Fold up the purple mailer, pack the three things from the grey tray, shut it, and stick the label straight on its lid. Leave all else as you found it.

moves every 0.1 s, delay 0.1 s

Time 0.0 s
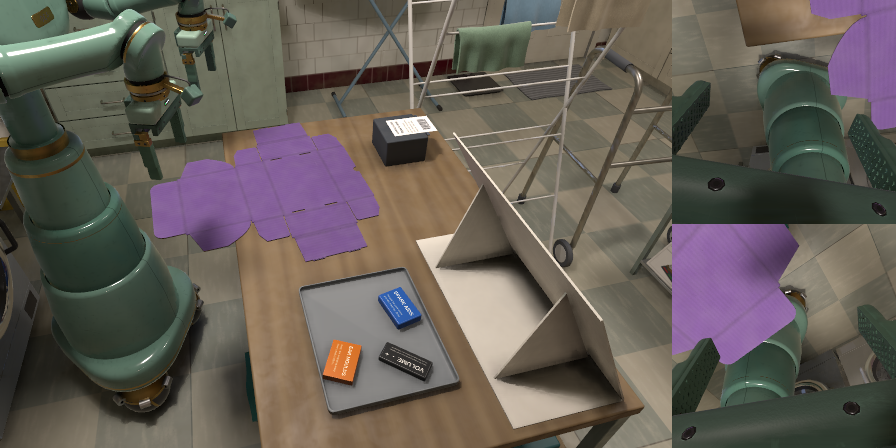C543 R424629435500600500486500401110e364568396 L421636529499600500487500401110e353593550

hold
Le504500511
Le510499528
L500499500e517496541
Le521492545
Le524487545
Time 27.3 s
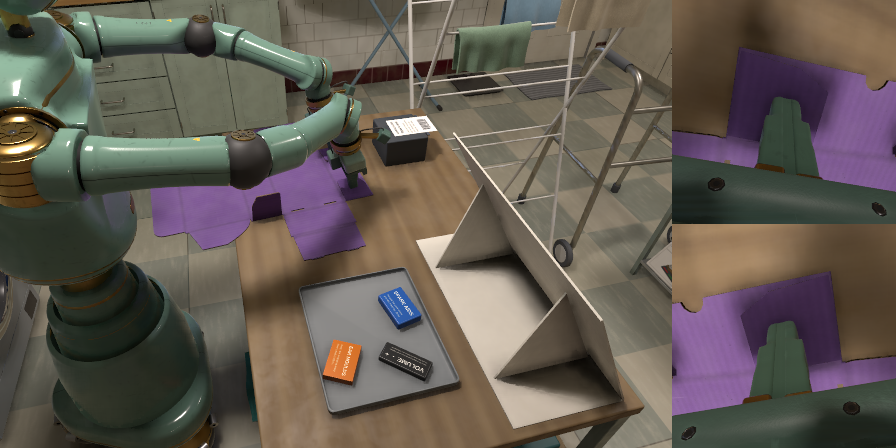C543 R513679479513597519531514406000e464613411 L501680515522597494531487406000e422612540

L500505497
R501506496e501499497 L501505494
R501507493 L501506490
R502507489 L502506487
R503507489 L502507487
R503507491 L502507490
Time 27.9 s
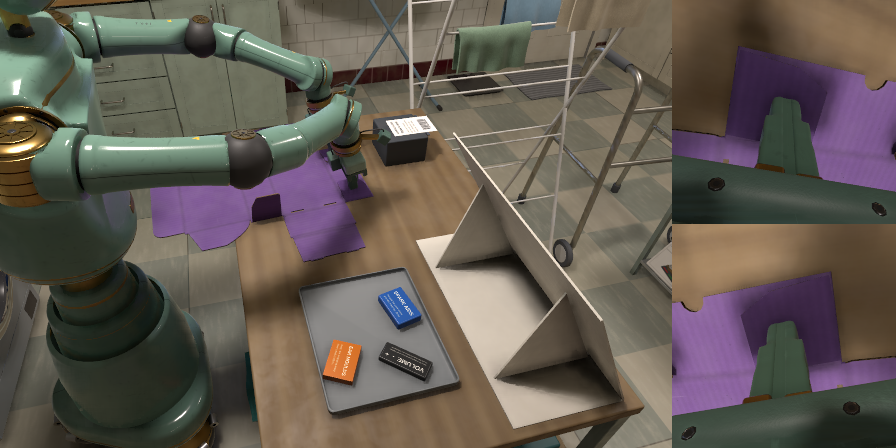C543 R513679477513597519531514406000e465612408 L501679512522597494531487406000e422612538

hold
hold
R501507498
R501504497 L499503499
R503487491498501500500 L497487508500501500500
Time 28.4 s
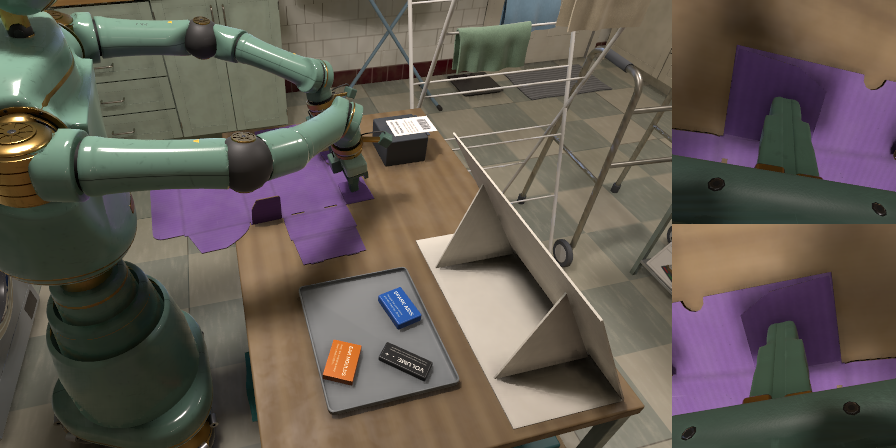C543 R513679475513597519531514406000e465612407 L501680511522597494531487406000e423612537

R506468482496501499500 L493468520503502501500
R507454476493501497500 L490453530507501502500
R507455472490499496514 L486453528509500505500
R506469479490489496512 L480469505506500510500e501475499
R504484489491478497527 L474488478500500515540e506485488
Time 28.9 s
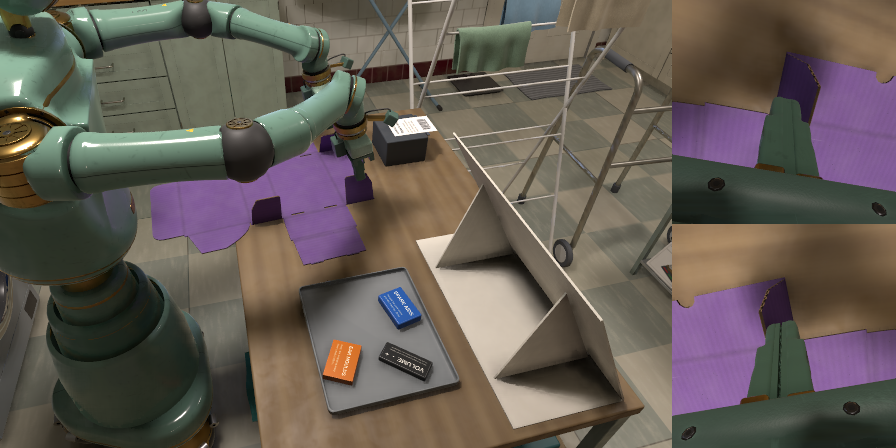C543 R516662465518598508532502405013e467602401 L497662521517598503530498405000e420603544

R501494497492470497500 L471502459497501514540
R499496501493467497515 L472509453497500510540
R498498502493466497500 L473515451498500505540
R498499502493466497515e500501501 L476521453499500502540
R498500502494466497500 L483535463500500501532
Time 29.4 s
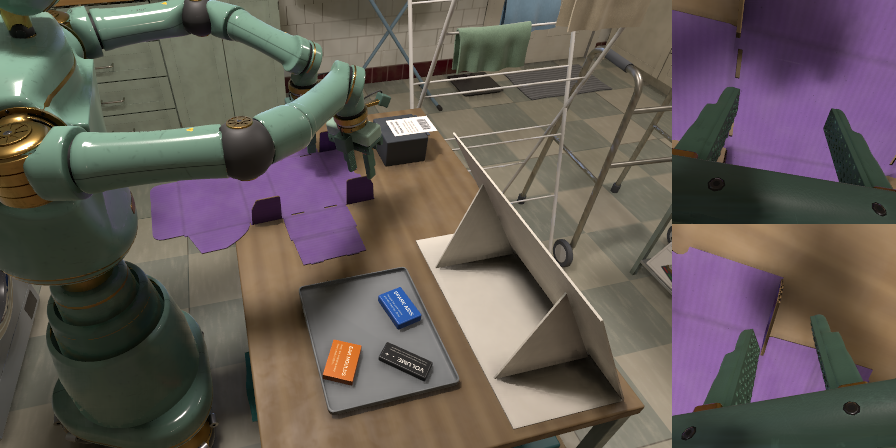C543 R517659464519598505577488438055e467601401 L483665500501600500530500405080e423599539

R499498502494465497515 L490544475
R499499501494466497500 L495536488
R499498502494466497515 L498520496
R498498502493466497500 L499511500
R498501502493467497505 L499509500
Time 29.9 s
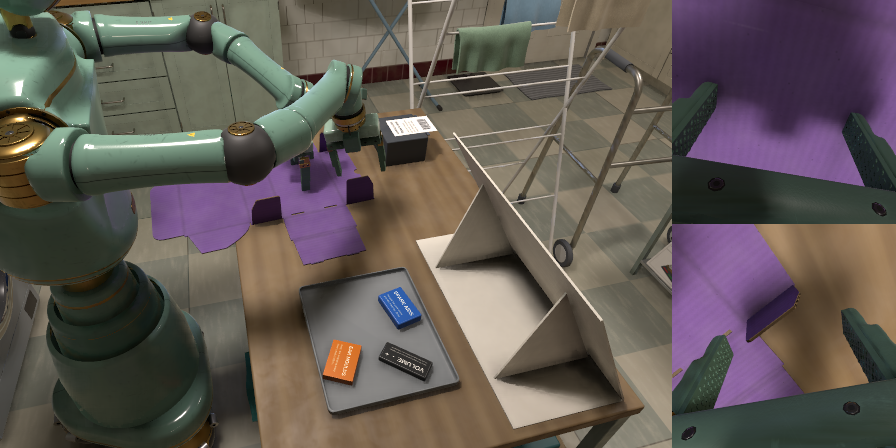C543 R516658466521598506598479496087e467602401 L480681491500600501530501405100e424608534

R499514502495475499500 L499509500
R500529501497484500500
R500543501498493502500e498520506
R500546500499498502500
R501531500
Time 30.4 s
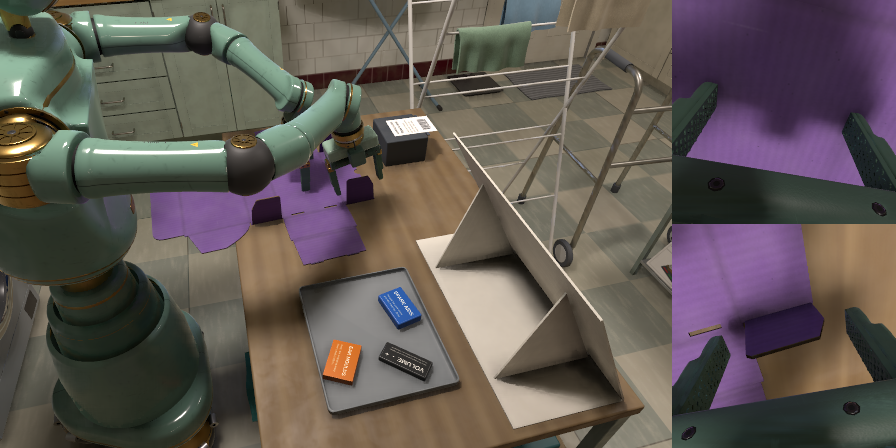C543 R516674466518598506593481530092e466611403 L480681491500600500530500405100e424609534

R501512500
hold
hold
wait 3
R502500500
hold
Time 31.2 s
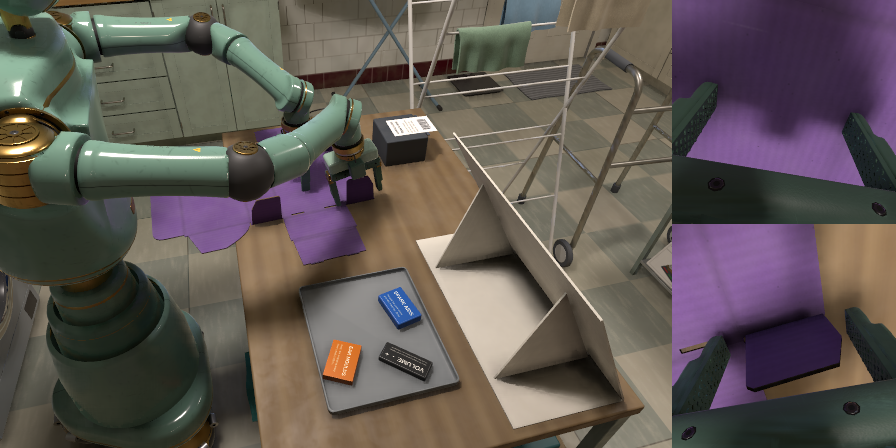C543 R516677466519598506594481530092e466613404 L480681491500600500530500405100e424609534

R501500500
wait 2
R496498498500500501500
R491495497499500502496
R490489496499500503500
R491483497499500505493
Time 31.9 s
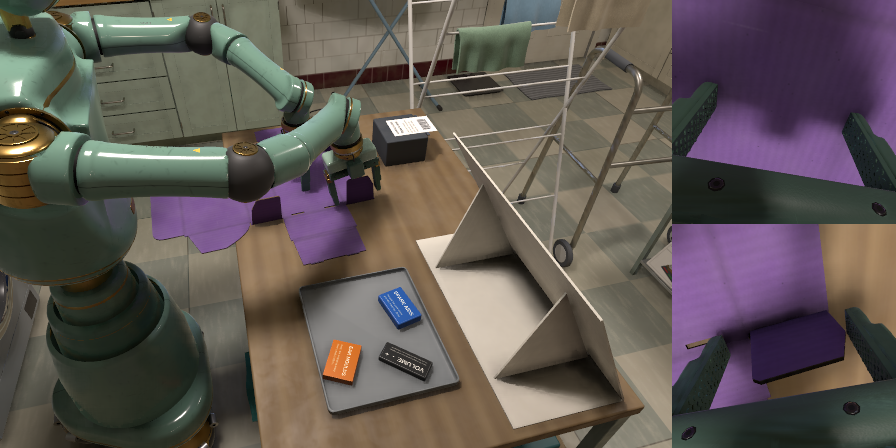C543 R514676465517598505594482530088e466612402 L480681491500600500530500405100e424609534

R490480496498500506500
R487480497497500508495
R484482496497500509500
R482484495497499510497
R479487493496499512500
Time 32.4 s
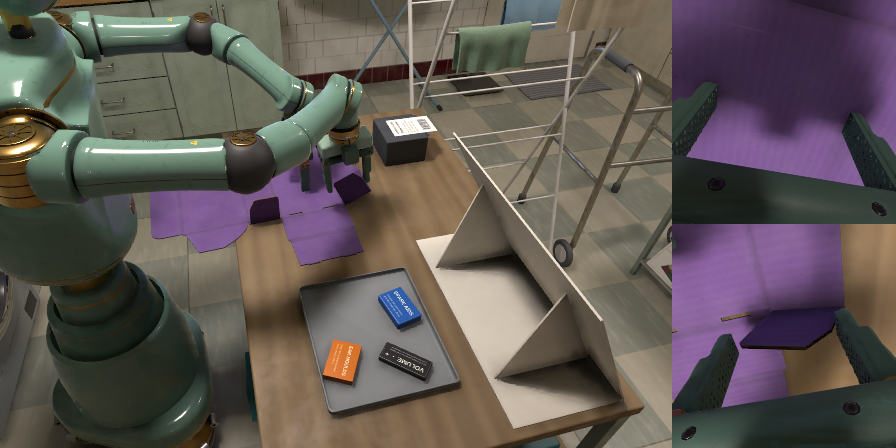C543 R508666464507600502595493530077e466607401 L479681491500600500530500405100e424609534

R477490492495500513500
R475495492495500515500
R474499491494500517500
R475504491494500518500
R478507492494500517500
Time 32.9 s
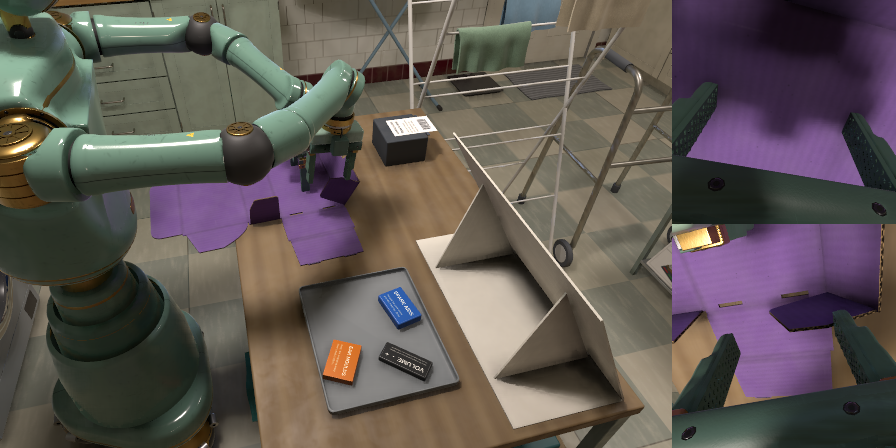C543 R497660460485599496594516530075e467603402 L479681491500600500530500405100e424609534

R486508495496500512500
hold
hold
hold
L496489504500501501500
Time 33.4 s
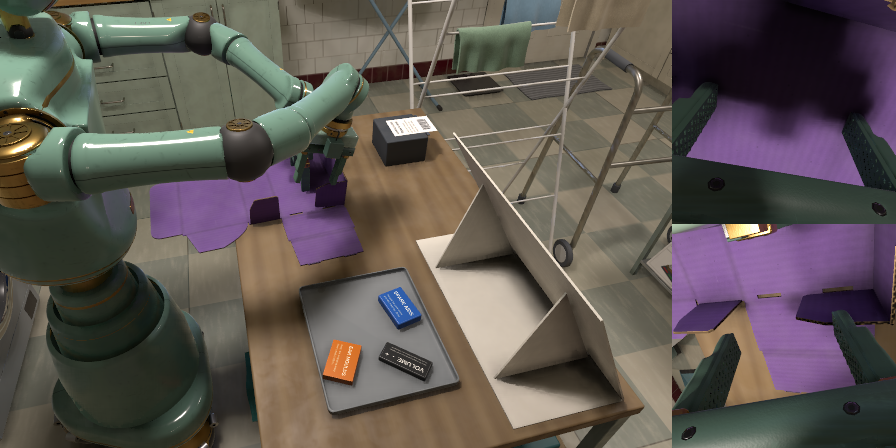C543 R490660458471595491591531529074e466603404 L479681491501600500530500405100e424609534

L490469508501501499460
L482457515503501491460
L473460519506501483512
L467465521508500477500
L464471520508500474460
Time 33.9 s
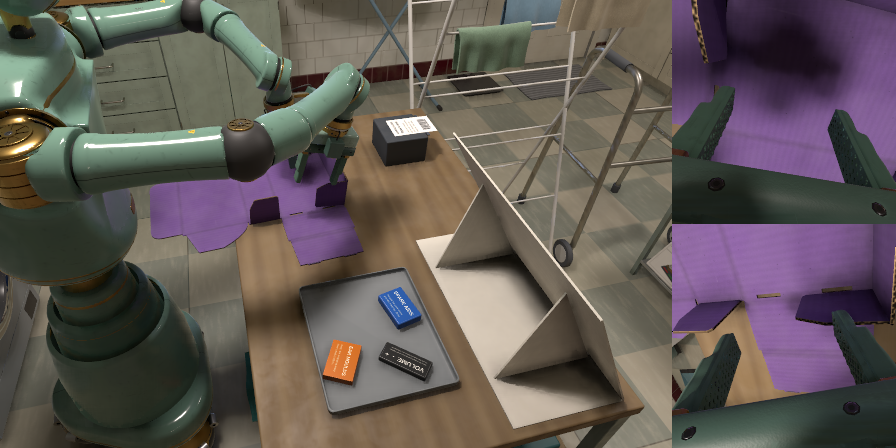C543 R491660458471595491591531529074e466603404 L472667496513599505528501404090e419598547

L465484516509500471460
L467496511510500469460
L468501506510500469476
L470502505509500470500e506520497
L477507503507500473500e507544496
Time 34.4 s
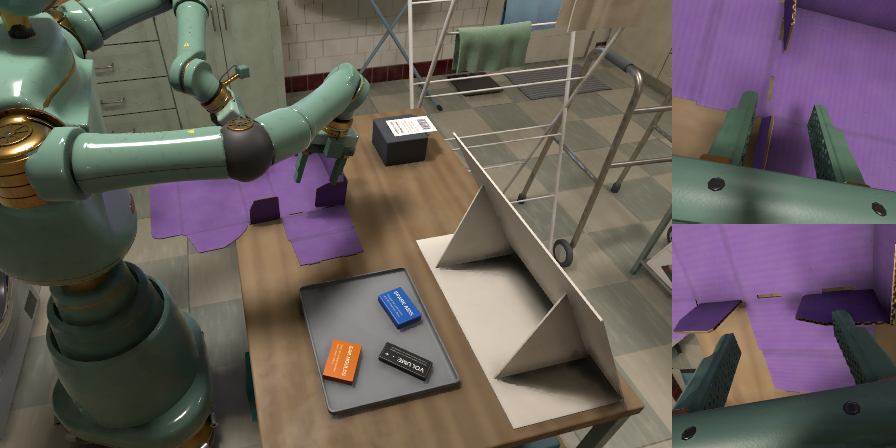C543 R491660458470595491591531529074e466603404 L453660504565573520529501404040e410593558

L486513501506500478500e502562500
L493521500505500483500e495566500
L498525501504500487500e490558500
L500517501503500492500e491536500
L500507501
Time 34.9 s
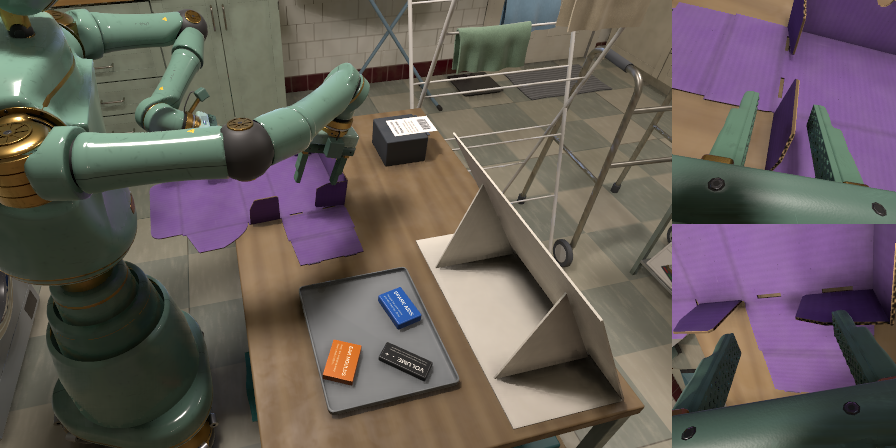C543 R491660458471595491591531529074e466603404 L447668504584548525529500404040e409617558

hold
L501501500
L501501500500500501460
hold
hold
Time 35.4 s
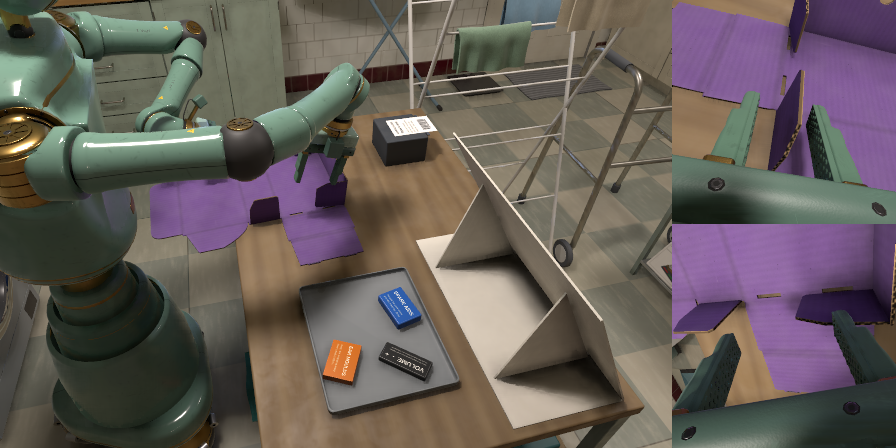C543 R491660458471595491591531529074e466603404 L447669504585545526529500404025e408621558

hold
L502500501500500502500
L507499503497500510500e497486507
L511498504494500519500e491480516
L513499505493499524500e490479516
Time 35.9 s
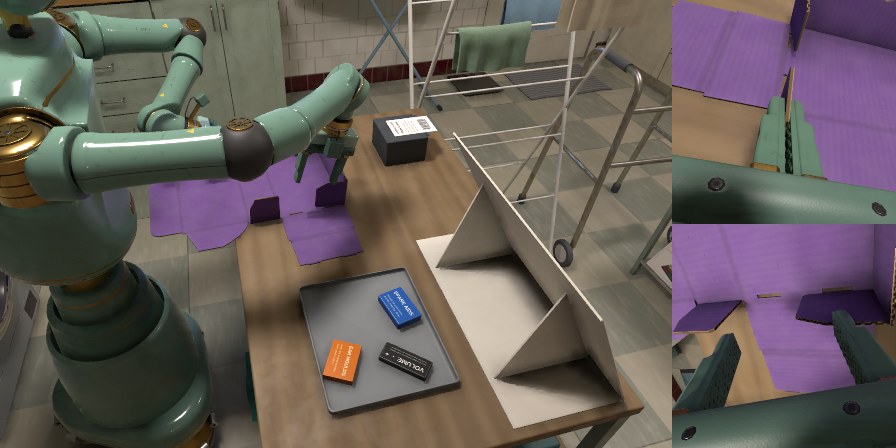C543 R491660458471595491591531529074e466603404 L448669505583550525528501404002e408618559

L514500505493499525500
L514501505492499525500
L514502505492499526500
L515504505492499526500
L515505505492499525500
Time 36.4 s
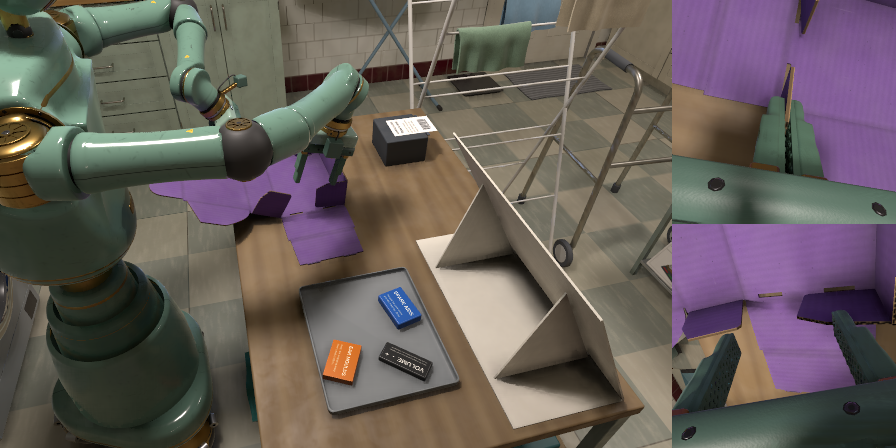C543 R490660458471595491591531529074e466603404 L454667507552584516528501404002e404605565

L514506505492499524500
L514508505493499524500
L514510504493499524500
L513511504493499524500
L512512504494499523500
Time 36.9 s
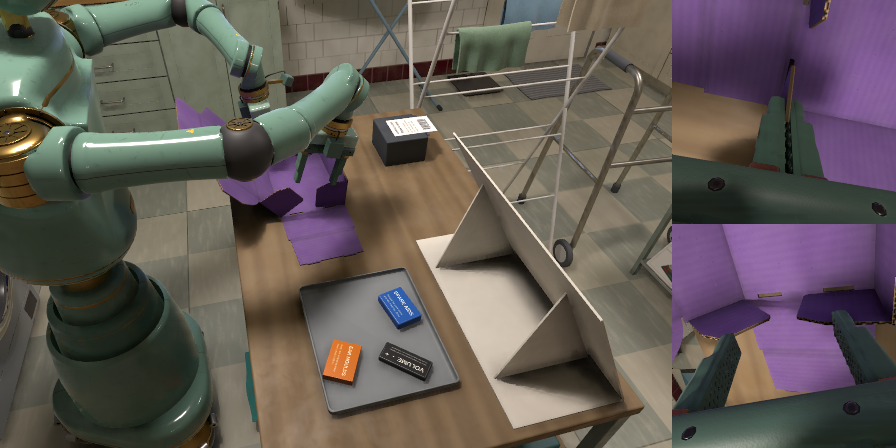C543 R491660458471595491591531529074e466603404 L460668508508600503528500404002e409602561

L512513504494500522500
L511514504494500522500
R500508499499500501500 L510514503494500521500
R498510498501500496500 L507511502497500512500
R497511497503501491500 L503508501500500503500
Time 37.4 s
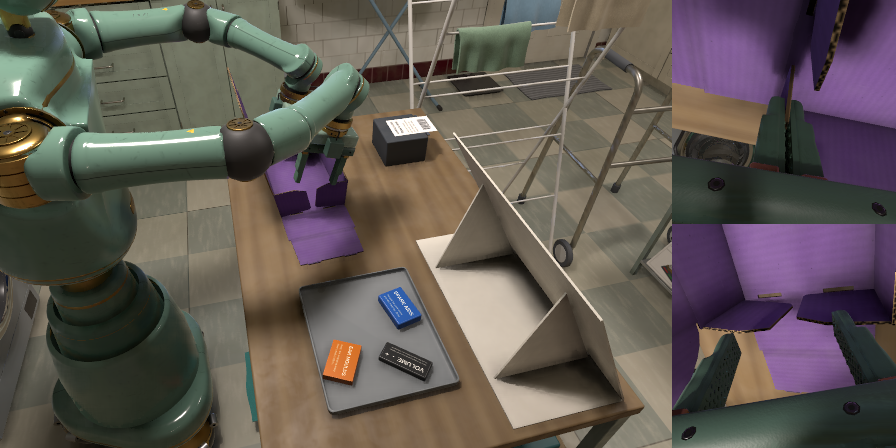C543 R491660458471595491591530529073e466603404 L465672510463592489528500404002e420607543

R496512497504501489500
R498511498503501488497
R500511498504501488500
R500510499504501489500
R501509499502501493500 L501505501501500498500
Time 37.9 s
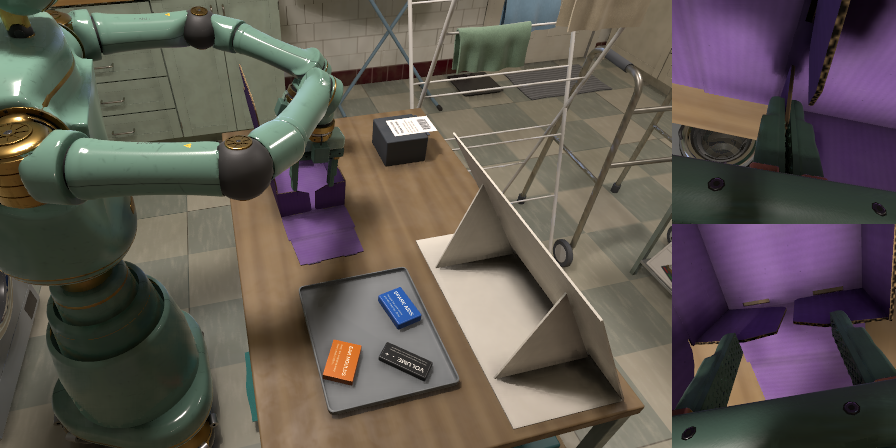C543 R489663458495600499596505529071e467604390 L466672510459591488528500404002e422608540

hold
hold
R500506499500500501500 L501505501
L501505501501500498528
hold
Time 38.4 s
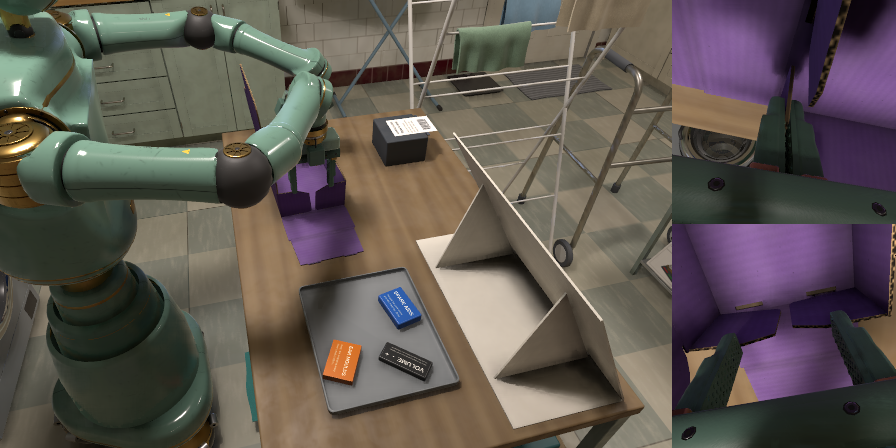C543 R489663457499600500596501529071e467604389 L466672510459591488528500404002e422608540

hold
hold
R500506500500500500496 L501501500
R500507500 L506506502501500495500
R501507500500500500494 L510511503503500491500
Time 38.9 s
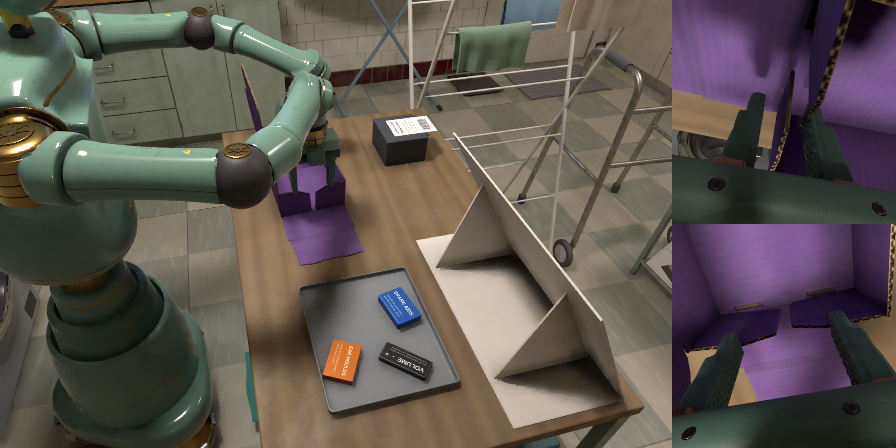C543 R489664457499600500596501529067e467605389 L467674510461592489528500404030e421608541

R501507500 L512513504503500490500
R501507501500500500495 L512513503503500490500
L508514502
R501507501 L503514501
R501507501500501500500 L501509501
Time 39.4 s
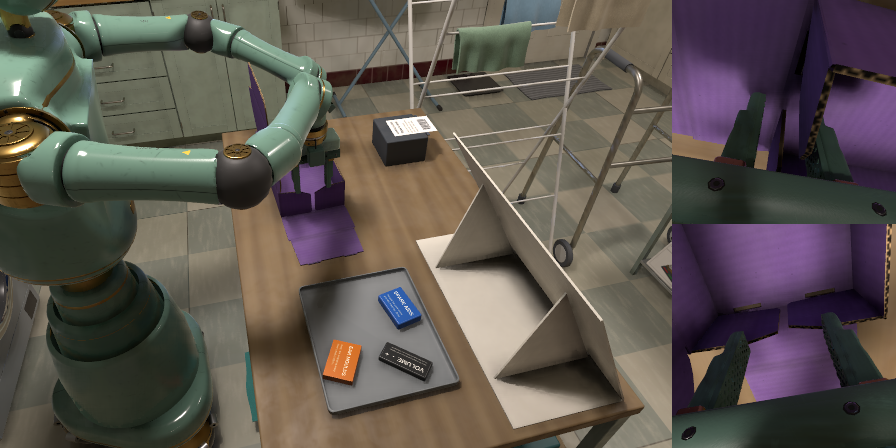C543 R489664458500600500596500529058e467605389 L471681512475597493528500404030e420612543

L501506501500500500470
R501507500500500500500
hold
hold
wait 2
R503495490499505501460
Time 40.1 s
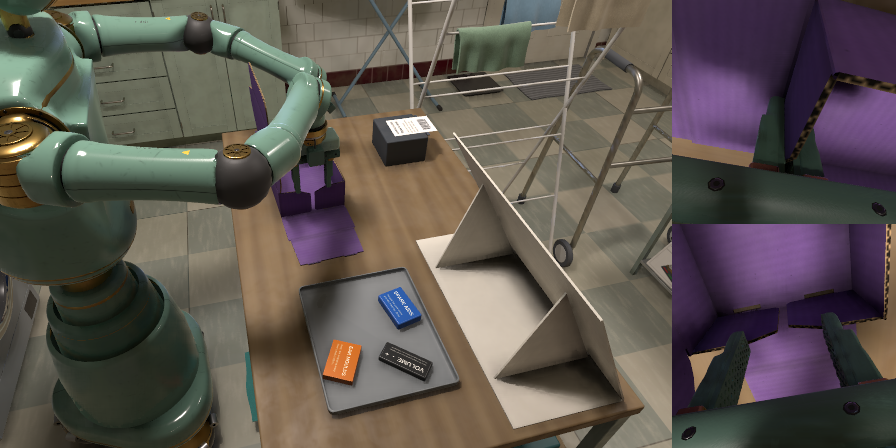C543 R489664458500600501596499529058e467605389 L472681512475597493528500404002e420612543

R505485479499512501460
R506486472500523500460
R505494471500531500500
R504500470500535500500
R503501470500535500500
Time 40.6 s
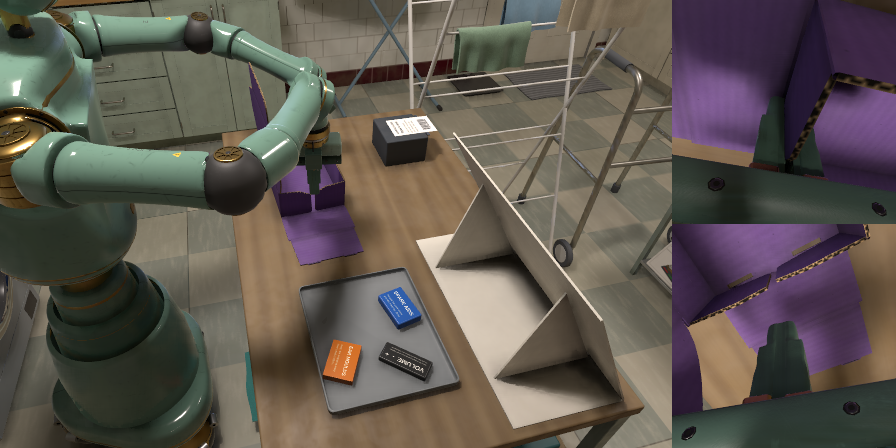C543 R491660447500600500600500499000e466600380 L472681512475597493529500404002e420612543

R503501470500535500500
R503502470499535501500e493490477
R503502470499536501500
R504502471500536500500
R505505474500535500500
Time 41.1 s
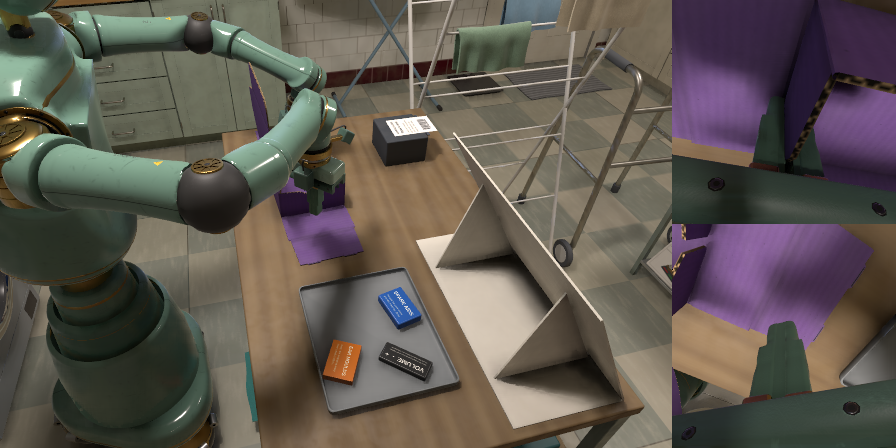C543 R492660432500600500579500439000e462596367 L472681512475597493529500404002e420612543

R506510478500534500500
R507516481499531500500
R507522481500525501500
R507534481500514501500
R506543483500505500500
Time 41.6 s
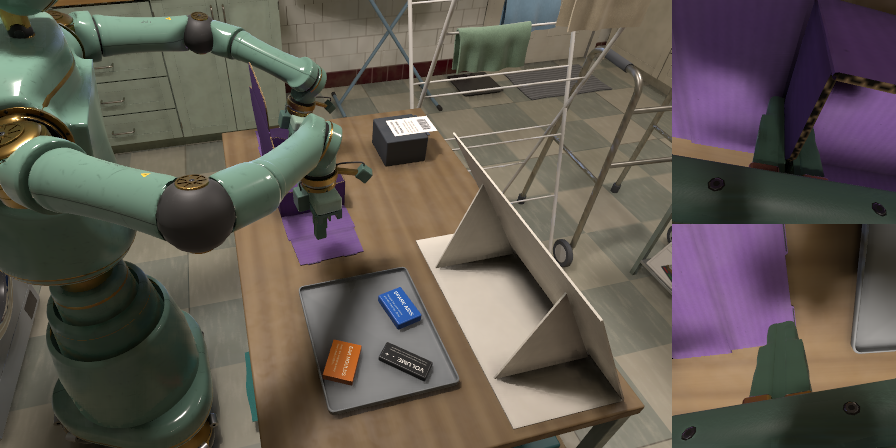C543 R494666420500600500533500406000e459597359 L472681512475597493529500404002e420612543

R503537491
R501524498
R500512502
hold
R501501501500500500500
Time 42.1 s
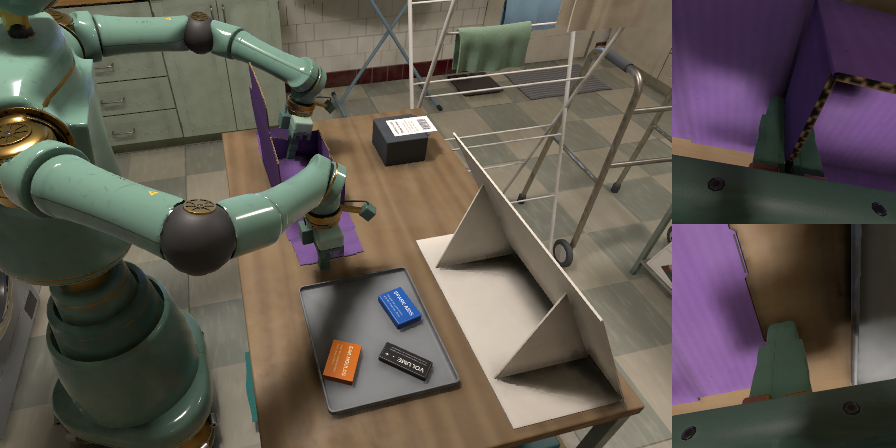C543 R496681415500600500529500404000e458604358 L472681512475597493529500404002e420612543

hold
R500501501
R499501505
R497500508
R498496507503500501500
R498491506507500502500
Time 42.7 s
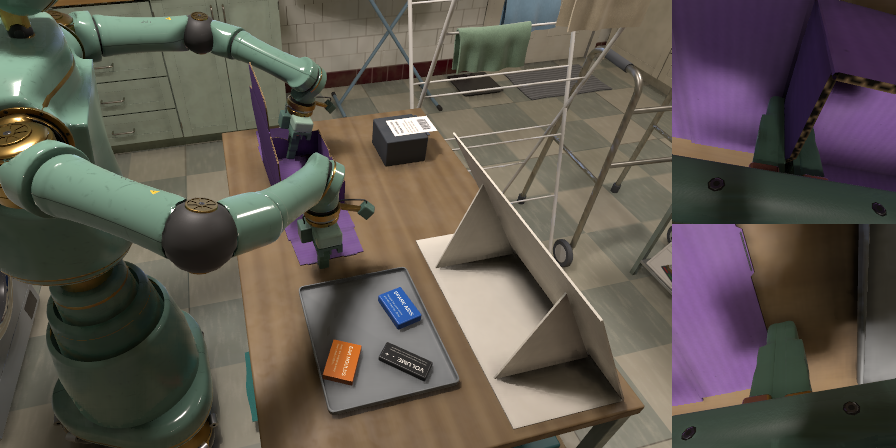C543 R495681416500600500528500404000e459604359 L472681512475597493528500404002e420612543

R499488507513500504500
R498487508517500506500 L499506499
R497486510519500506500
R497486514520500506500 L499506499500501500500
R495487520519500505500
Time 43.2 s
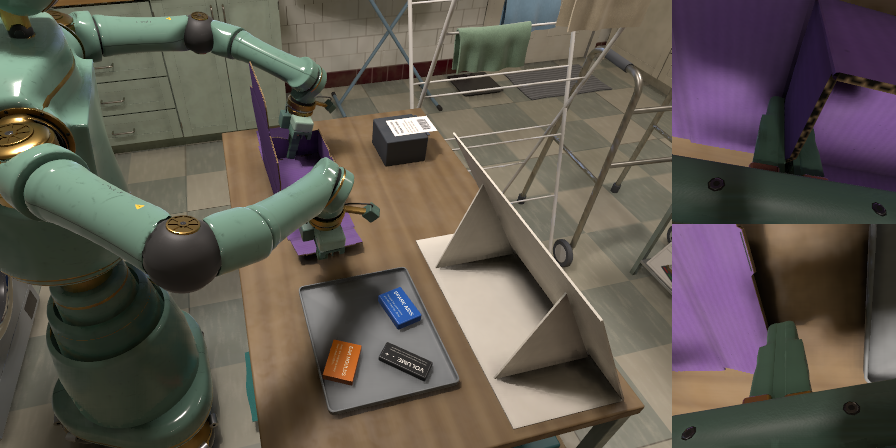C543 R495675418493597524528525407000e455605351 L472681512475597493529500404002e420612543

R493488526516500505500 L499506498
R491489529516500505500
R494488523516500506500
R495486516515498509500
R496486513512495512520e506502509
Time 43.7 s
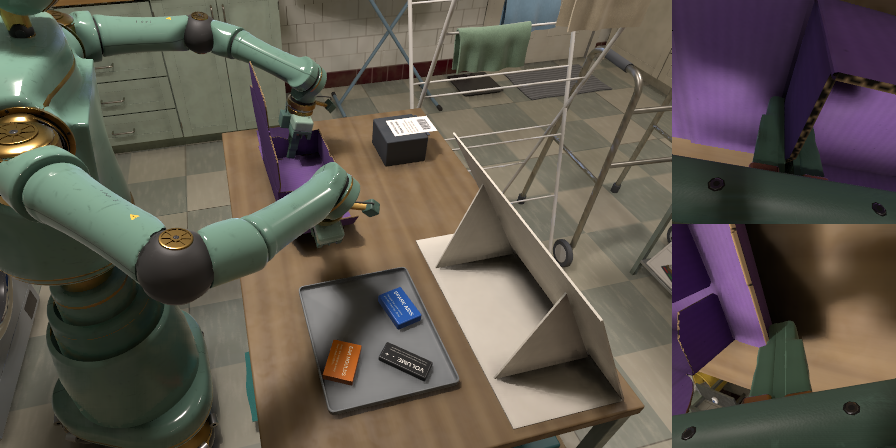C543 R492668429484585550524552418000e453608349 L472681513475597493528500404002e420612543

R496487513509492514500
R497486514507491514500
R497487515503489514500e515507530
R496489516498488514540e516510537
R495493519495488513540e515516543
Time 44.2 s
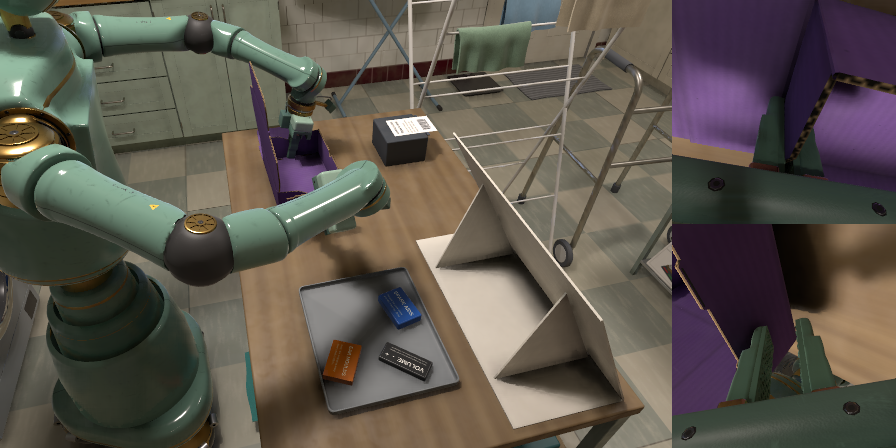C543 R490661435456571555521567429035e458610358 L472681512475597493528500404002e420612543

R494497523494490510524e511523543
R491504530497494506500e507525537
R488508537501497503490e502524529
R488509538501499501500e501516524
R489508535497500500493e501508522
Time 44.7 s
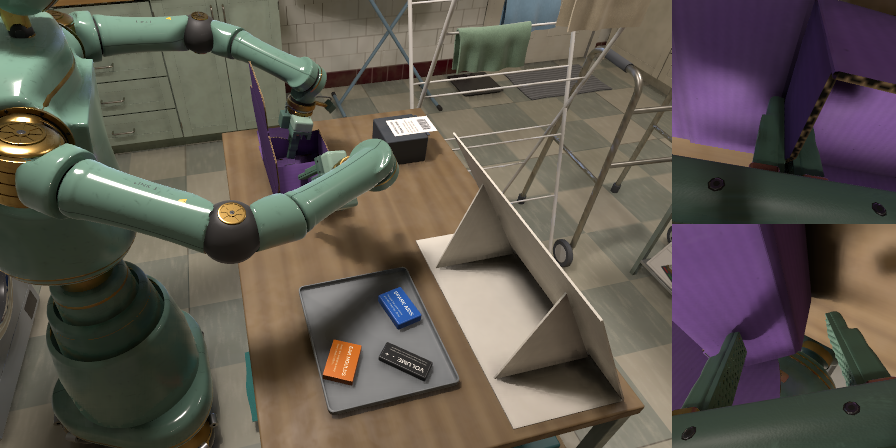C543 R485661450441566546521568430064e463620377 L472681512476597493528500404002e420612543

R491507528491500497500
R493506521486500495500
R497506512483500495500
R499506505482500495500
R500506503481500494500
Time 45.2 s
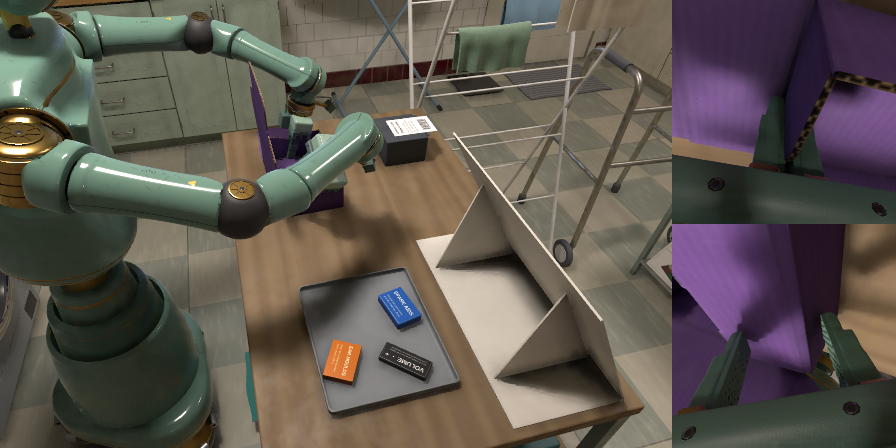C543 R482664461445579529525548416057e465618390 L472681512476597493528500404002e420612543

R500506502481500494500
R500508501481500494497
R500511500481499494492
R500513500481499494500
R501516500483500495487
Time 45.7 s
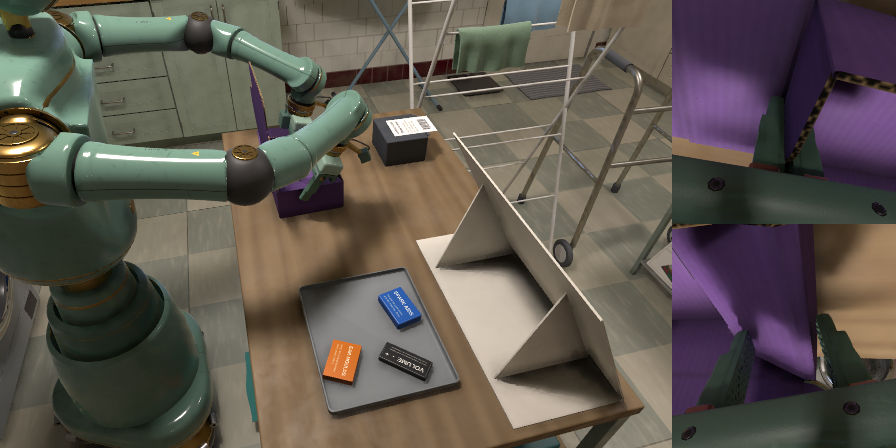C543 R482667461453588502528518406049e466612400 L472681512476597493528500404002e420612543

R502520497487500496500
R500522497492500498500
R500517497
R501507497500500500463
R502499496
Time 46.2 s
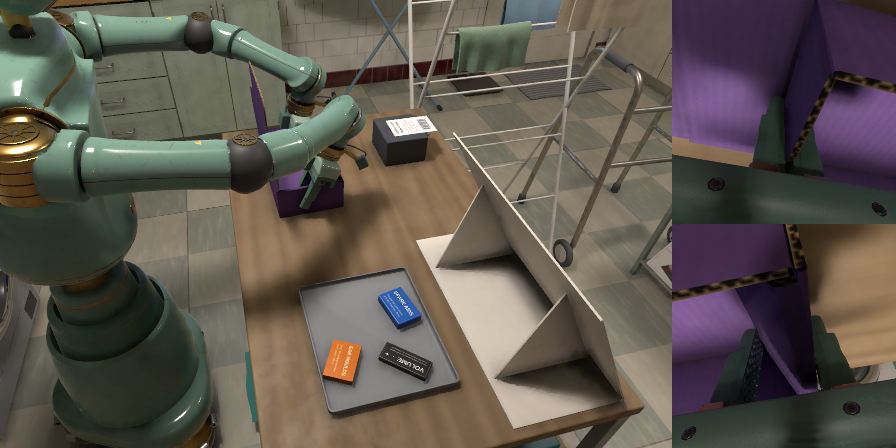C543 R483675459457589488527500404024e465613408 L472681512476597493528500404002e420612543

R501498496
R501496495
R501495496
R501495496
hold
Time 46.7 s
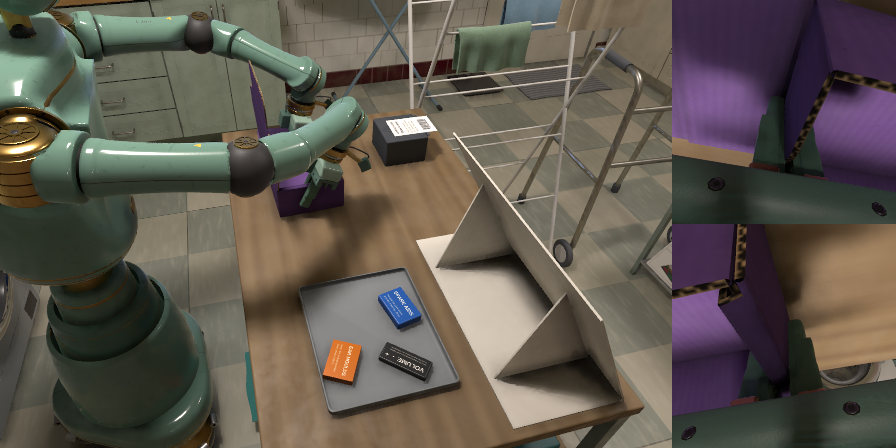C543 R483674456457589487527499404009e465612406 L472681512476597492528499404002e420612544

hold
hold
R501498499501498500515
R501498499501498500505
R500501500
R500508501
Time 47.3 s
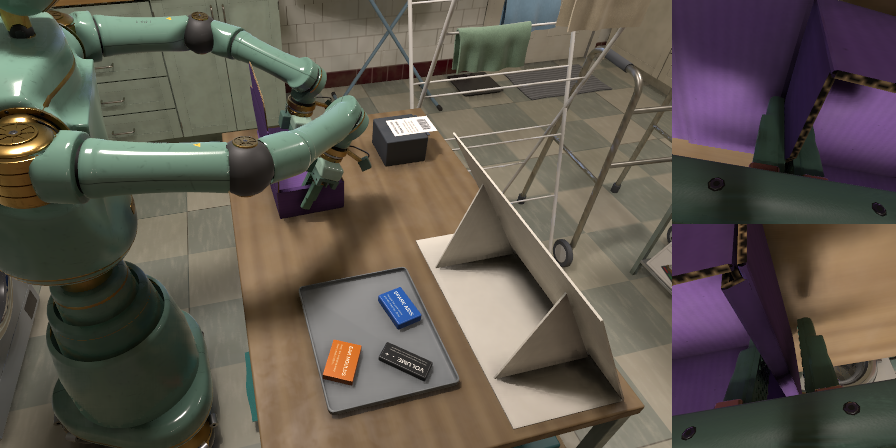C543 R484673456457589487528499404014e465612406 L472681512476597493528500404002e420612543

R500514501
R500516500
R500515500
R500512500500500501500
R499510499499500503486
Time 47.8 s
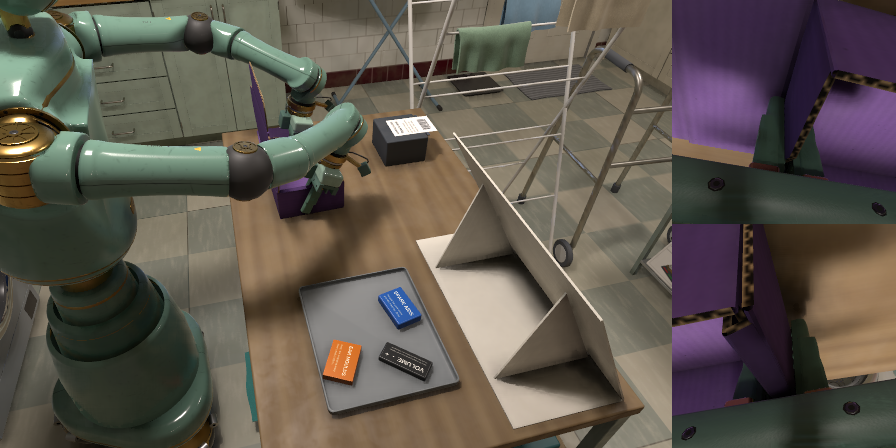C543 R484678456459590488528500404014e465615406 L472681512476597493528500404002e420612543

hold
R498508498498500504500
hold
R497508499498499505529
R497510499
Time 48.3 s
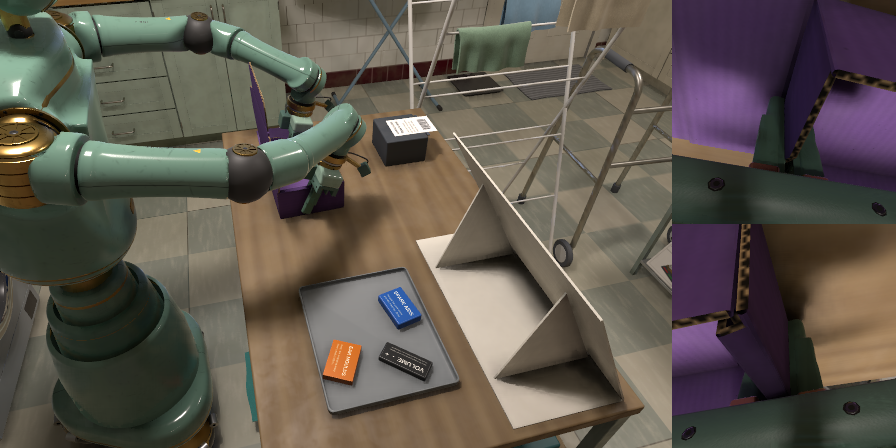C543 R484678456460591489528500404009e465615405 L472681512476597493528500404002e420612543

R498511498497499504500
R498512495491500502500
R499512492485500501500
R498512493487500503500
R497511495
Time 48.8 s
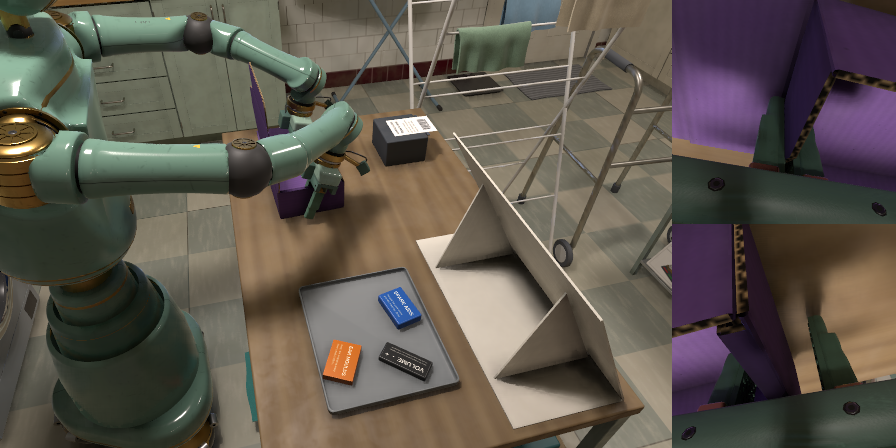C543 R485679455465592480526489404038e465614408 L472681512476597493528500404002e420612543

hold
hold
R496508497 L499506501500500501524
R496505497497498507500 L499503501500500502500
R496505498 L502484502499500506500
L505462504497500511500
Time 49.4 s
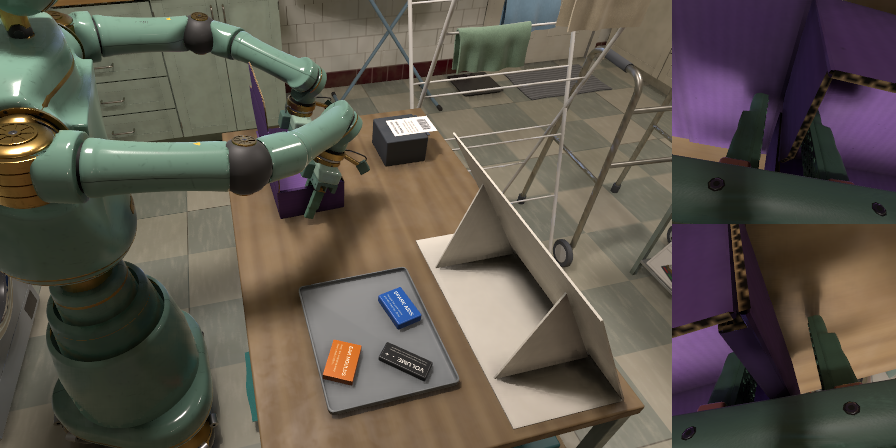C543 R485679455464591479527488405038e465614409 L472680512474596493528500404026e420612543

R496506497498500506500 L506448503496500513500
L502451506496500512500
L488469519498500508500e496489510
L473487532500500503500e479495545
R497507498 L470499539501500496500
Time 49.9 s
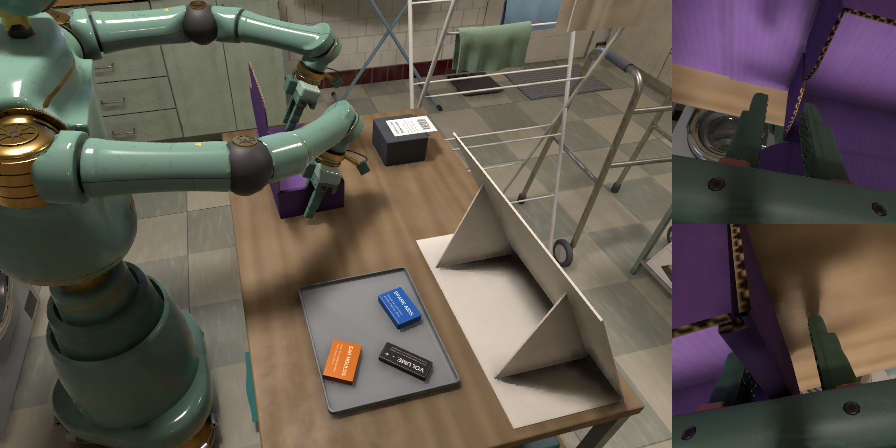C543 R485678455463591479527489404038e464614409 L470660517459590488528500404026e424603537

L476503537503500491500
L484506533504500487500
L489508532505500485474
L491508533505500483500
L491509532505500483500
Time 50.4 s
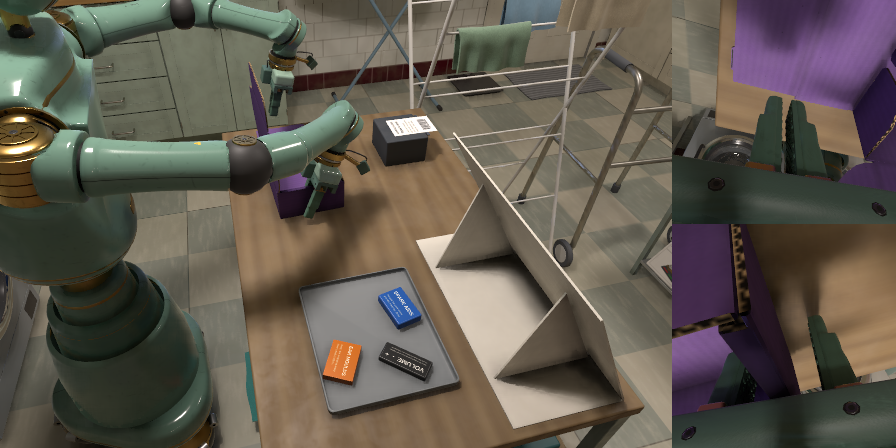C543 R485679455463591479527489404038e464614409 L460662536479598494528501404000e406604563

L491513531504500485500
L492520528504500488500
L494533524502500493500
L496542519
L498538510
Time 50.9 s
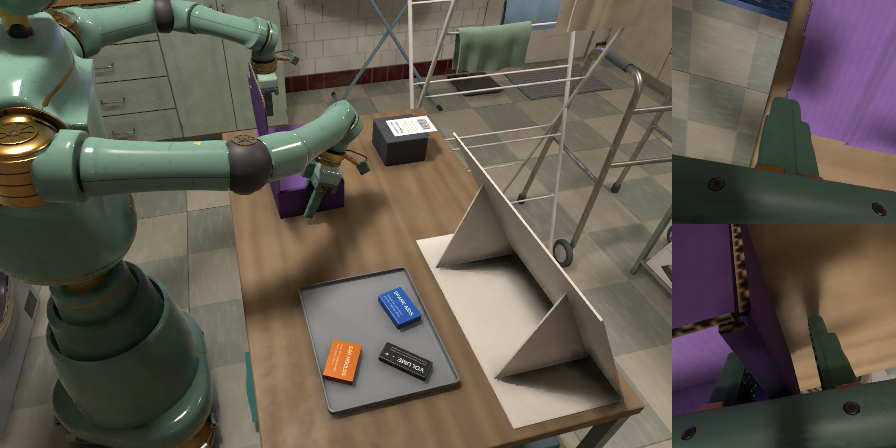C543 R485678455463591479527489404038e464614409 L455674550500600500528500404000e389611576

L500525502
L501512499
L501504499
hold
hold
L502501494
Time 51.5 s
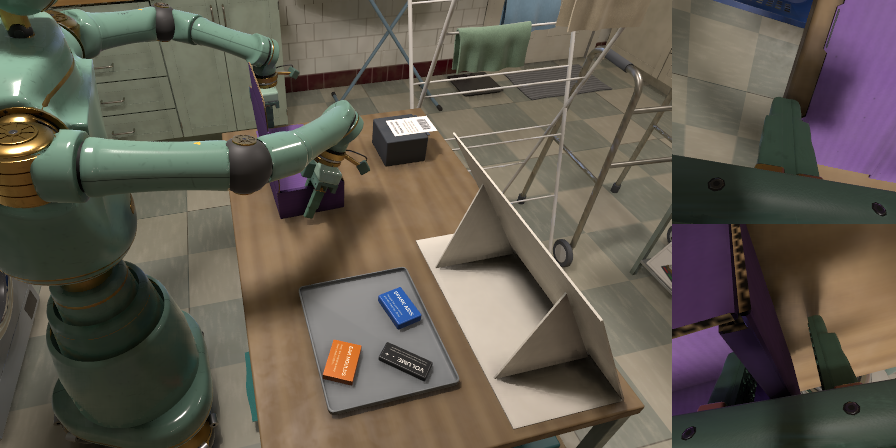C543 R485678455463591479527489404038e464614409 L455682552500600500528500404000e388617575

L503501490
L503497491497500499500
L503492494493500498500
L503488494488500496500
L504487493483500494500
